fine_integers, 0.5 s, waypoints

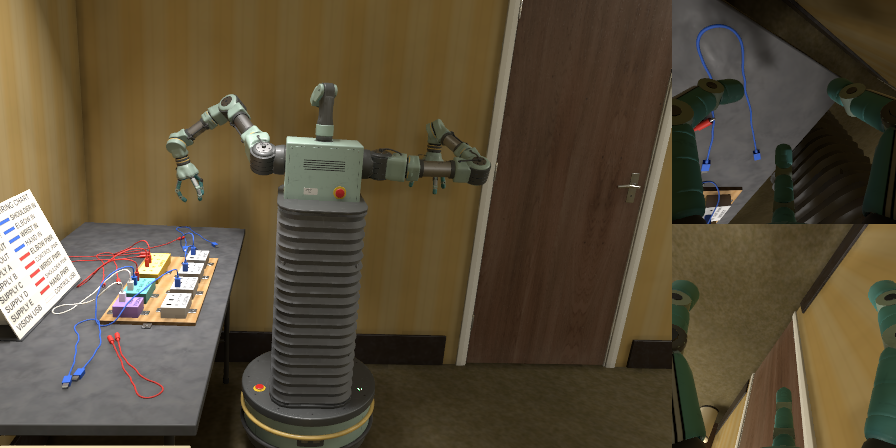R 232 -475 273, 0 0 -100, 100 0 0, 142, tips 0 -82 147, 71 41 147, -71 41 147. L 378 516 149, 7 -30 -95, 88 -43 20, 79, tips 0 49 147, 40 -23 146, -41 -24 147. Base. Camera -1948 150 719, 96 -11 -27, -9 -99 7
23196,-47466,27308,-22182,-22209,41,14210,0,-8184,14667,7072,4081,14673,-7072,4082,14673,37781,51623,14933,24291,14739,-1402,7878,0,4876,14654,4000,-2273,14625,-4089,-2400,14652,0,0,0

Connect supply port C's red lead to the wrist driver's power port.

23137,-47434,27336,-22185,-22213,51,14210,0,-8180,14669,7068,4079,14675,-7068,4079,14675,26074,53200,17512,23877,13827,959,3712,0,2970,13302,2005,-1140,13252,-2027,-1179,13279,-15,-12,-1
